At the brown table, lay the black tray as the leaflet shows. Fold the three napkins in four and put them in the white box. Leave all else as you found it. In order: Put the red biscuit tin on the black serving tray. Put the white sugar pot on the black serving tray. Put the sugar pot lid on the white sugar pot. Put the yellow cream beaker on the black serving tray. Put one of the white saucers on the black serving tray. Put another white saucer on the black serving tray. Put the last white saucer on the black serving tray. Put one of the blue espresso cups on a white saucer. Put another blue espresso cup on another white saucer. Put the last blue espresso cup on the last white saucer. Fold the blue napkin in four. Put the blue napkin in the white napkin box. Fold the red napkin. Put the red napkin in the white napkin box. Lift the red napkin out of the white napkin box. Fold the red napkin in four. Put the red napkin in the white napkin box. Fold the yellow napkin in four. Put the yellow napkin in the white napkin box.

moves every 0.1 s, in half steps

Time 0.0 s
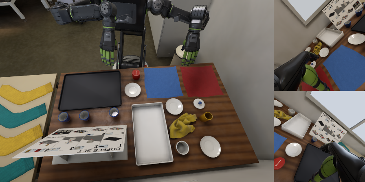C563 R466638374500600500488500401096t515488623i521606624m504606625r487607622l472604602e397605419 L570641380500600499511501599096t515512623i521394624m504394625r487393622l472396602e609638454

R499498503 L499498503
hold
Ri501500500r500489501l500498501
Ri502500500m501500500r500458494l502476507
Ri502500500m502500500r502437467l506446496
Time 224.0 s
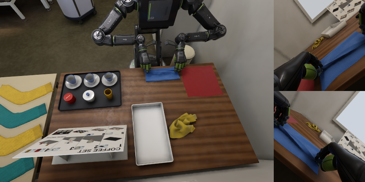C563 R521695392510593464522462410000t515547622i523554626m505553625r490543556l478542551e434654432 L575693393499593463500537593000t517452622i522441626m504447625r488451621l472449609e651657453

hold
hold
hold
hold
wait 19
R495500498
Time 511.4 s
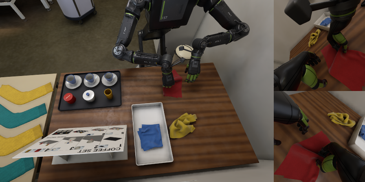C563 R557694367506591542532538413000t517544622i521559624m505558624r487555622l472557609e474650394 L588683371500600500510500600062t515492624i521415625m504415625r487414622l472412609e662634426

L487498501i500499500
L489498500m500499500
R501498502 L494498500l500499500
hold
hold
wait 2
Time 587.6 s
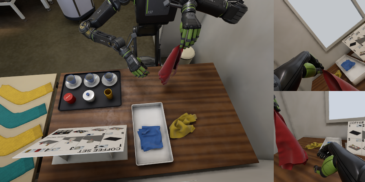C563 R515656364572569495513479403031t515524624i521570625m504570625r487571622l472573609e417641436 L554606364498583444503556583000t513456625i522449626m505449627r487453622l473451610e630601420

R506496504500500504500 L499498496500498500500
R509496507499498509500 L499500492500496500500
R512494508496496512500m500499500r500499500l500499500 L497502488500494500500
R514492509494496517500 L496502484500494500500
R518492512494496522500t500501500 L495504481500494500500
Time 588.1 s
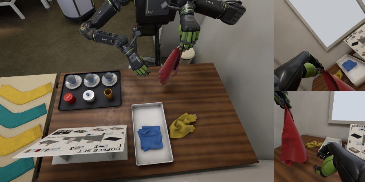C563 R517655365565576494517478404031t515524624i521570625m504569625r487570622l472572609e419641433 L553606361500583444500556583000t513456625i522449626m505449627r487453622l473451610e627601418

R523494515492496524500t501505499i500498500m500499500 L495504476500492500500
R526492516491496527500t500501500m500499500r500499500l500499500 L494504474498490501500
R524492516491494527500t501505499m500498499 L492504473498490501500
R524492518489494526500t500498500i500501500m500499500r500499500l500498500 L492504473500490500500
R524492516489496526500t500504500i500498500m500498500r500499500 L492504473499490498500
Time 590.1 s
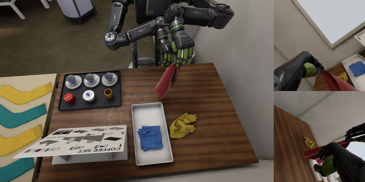C563 R544651373484586451557467424024t515527624i521566626m504566625r487567622l472570609e463633401 L548611341512583446482556581000t513456625i522449626m505449627r487453622l473451610e609601410

R528496506483498517500
R526498505486498514500
R521498505488498513500
R517498504489498511500
R510498503494498507500
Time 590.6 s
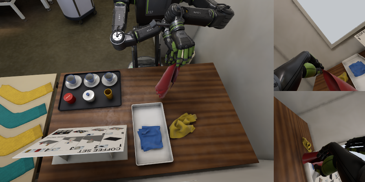C563 R550651373475577441562466429024t515527624i521566626m504566625r487567622l472570609e474630399 L548611341512583446482556581000t513456625i522449626m505449627r487453622l473451610e609601410

R505496502497498503500
R503498503498500501500
hold
hold
hold
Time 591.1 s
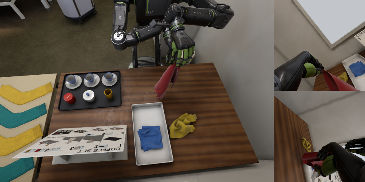C563 R551651373475576440562466430024t515527624i521566626m504566625r487567622l472570609e475630399 L548611341512583446482556581000t513456625i522449626m505449627r487453622l473451610e609601410

hold
hold
L499496503
hold
hold
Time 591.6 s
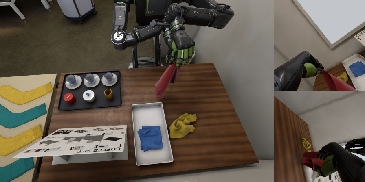C563 R551651373475576440562466430024t515527624i521566626m504566625r487567622l472570609e475630399 L548611341512583446482556581000t513456625i522449626m505449627r487453622l473451610e609601410

L499498503
hold
hold
hold
hold
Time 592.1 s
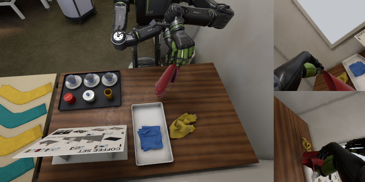C563 R551651373475576440562466430024t515527624i521566626m504566625r487567622l472570609e475630399 L548611341512583446482556581000t513456625i522449626m505449627r487453622l473451610e609601410

hold
hold
hold
hold
hold
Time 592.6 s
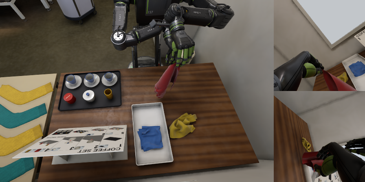C563 R551651373475576440562466430024t515527624i521566626m504566625r487567622l472570609e475630399 L548611341512583446482556581000t513456625i522449626m505449627r487453622l473451610e609601410

hold
hold
hold
hold
hold
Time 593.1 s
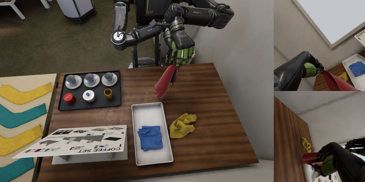C563 R551651373475576440562466430024t515527624i521566626m504566625r487567622l472570609e475630399 L548611341512583446482556581000t513456625i522449626m505449627r487453622l473451610e609601410

hold
hold
hold
hold
hold
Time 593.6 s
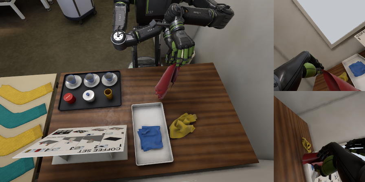C563 R551651373475576440562466430024t515527624i521566626m504566625r487567622l472570609e475630399 L548611341512583446482556581000t513456625i522449626m505449627r487453622l473451610e609601410

hold
hold
hold
hold
hold
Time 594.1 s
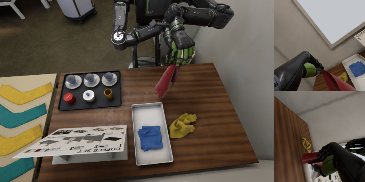C563 R551651373475576440562466430024t515527624i521566626m504566625r487567622l472570609e475630399 L548611341512583446482556581000t513456625i522449626m505449627r487453622l473451610e609601410

hold
hold
hold
hold
hold
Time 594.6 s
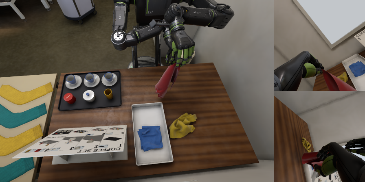C563 R551651373475576440562466430024t515527624i521566626m504566625r487567622l472570609e475630399 L548611341512583446482556581000t513456625i522449626m505449627r487453622l473451610e609601410

hold
hold
hold
hold
hold
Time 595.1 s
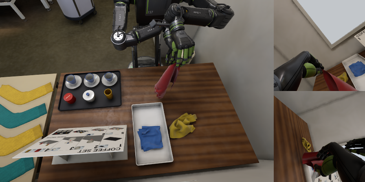C563 R551651373475576440562466430024t515527624i521566626m504566625r487567622l472570609e475630399 L548611341512583446482556581000t513456625i522449626m505449627r487453622l473451610e609601410

hold
hold
hold
hold
hold
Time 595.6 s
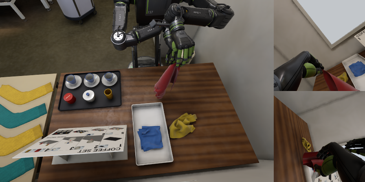C563 R551651373475576440562466430024t515527624i521566626m504566625r487567622l472570609e475630399 L548611341512583446482556581000t513456625i522449626m505449627r487453622l473451610e609601410

hold
hold
hold
hold
hold
hold
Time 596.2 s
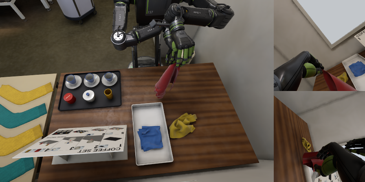C563 R551651373475576440562466430024t515527624i521566626m504566625r487567622l472570609e475630399 L548611341512583446482556581000t513456625i522449626m505449627r487453622l473451610e609601410

hold
hold
hold
R500500500501500502500
R503502497t500499500i500502500m500501500r500501500
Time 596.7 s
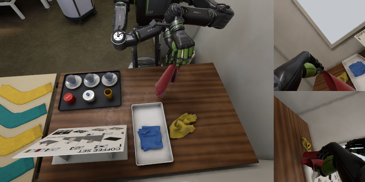C563 R551651373474576441563466430024t515527624i521566626m504566625r487567622l472570609e475630399 L548611341512583446482556581000t513456625i522449626m505449627r487453622l473451610e609601410

R509504490504500505500
R512508487509500507500t500498500i500502500m500502500r500502500l501502500
R514512481509500507500m500502500e516490498
R517514478510502509500t500497501i500502500m500503500r500502500l500503500
R517514478510502509500m500502500
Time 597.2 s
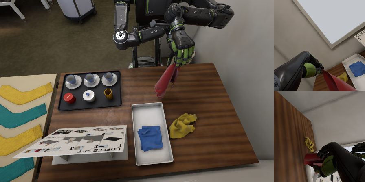C563 R554654368468578447564476427029t515525624i521569626m504569625r487569622l473572609e479628398 L548611341512583446482556581000t513456625i522449626m505449627r487453622l473451610e609601410

R518514480510500509500t500498500i500502500m500502500r500502500l500502500 L499498503
R513512480509500507500
R507510480509500505500t500499500i500501500
R499510481506500504500t500499500r500501500
R492508484503500503500
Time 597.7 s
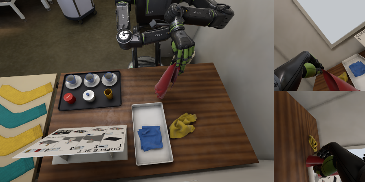C563 R557658363463580454565487425033t515523625i521571626m504571625r487571622l473574609e483628398 L548611341512583446482556581000t513456625i522449626m505449627r487453622l473451610e609601410

R485508484
R481506486
R479506485
R481506486
R482504488
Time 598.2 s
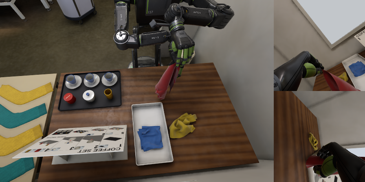C563 R552661358462580454565488425033t515522625i521571626m504571625r487572622l473574609e478629398 L548611341512583446482556581000t513456625i522449626m505449627r487453622l473451610e609601410

R486504491
R491502493
R494500496
hold
R499498503
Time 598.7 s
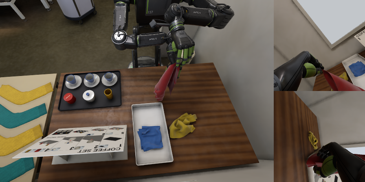C563 R550662356462580454565488425033t515522625i521571626m504571625r487572622l473574609e476629398 L548611341512583446482556581000t513456625i522449626m505449627r487453622l473451610e609601410

R499498503
hold
hold
hold
hold
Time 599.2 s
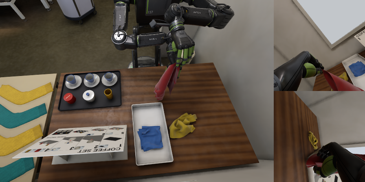C563 R550662356462580454565488425033t515522625i521571626m504571625r487572622l473574609e476629398 L548611341512583446482556581000t513456625i522449626m505449627r487453622l473451610e609601410

hold
hold
hold
hold
hold
